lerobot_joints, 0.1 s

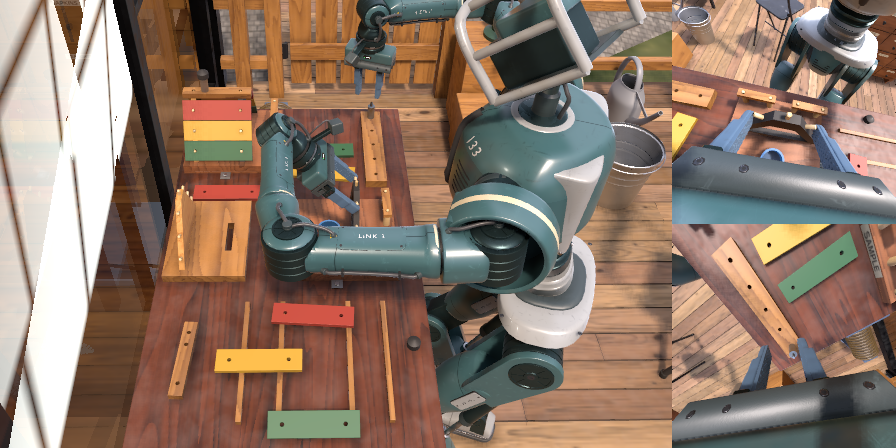R joints 92 72 -89 107 -89 92 -54, 420 -360 148, 0 0 -100, 100 0 0, 38. L joints 85 19 -91 86 -50 90 -94, 348 -6 153, -65 -24 -72, -35 94 0, 82. Torso joints 385. Base. Camera 70 951 1098, 21 -66 -72, -95 -33 2
{"right_j1.pos": 91.5, "right_j2.pos": 71.9, "right_j3.pos": -89.0, "right_j4.pos": 107.5, "right_j5.pos": -88.9, "right_j6.pos": 92.4, "right_j7.pos": -54.5, "right_grip.pos": 34, "left_j1.pos": 85.4, "left_j2.pos": 19.2, "left_j3.pos": -90.6, "left_j4.pos": 86.1, "left_j5.pos": -50.0, "left_j6.pos": 90.1, "left_j7.pos": -93.8, "left_grip.pos": 75, "t1.pos": 385.4, "forward.pos": 0.0, "left.pos": 0.0, "turn_left.pos": 0.0}

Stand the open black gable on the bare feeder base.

{"right_j1.pos": 91.5, "right_j2.pos": 71.9, "right_j3.pos": -89.0, "right_j4.pos": 107.5, "right_j5.pos": -88.9, "right_j6.pos": 92.4, "right_j7.pos": -54.5, "right_grip.pos": 34, "left_j1.pos": 84.9, "left_j2.pos": 19.2, "left_j3.pos": -90.9, "left_j4.pos": 85.9, "left_j5.pos": -50.4, "left_j6.pos": 89.8, "left_j7.pos": -94.1, "left_grip.pos": 66, "t1.pos": 385.5, "forward.pos": -0.2, "left.pos": 0.0, "turn_left.pos": 0.0}
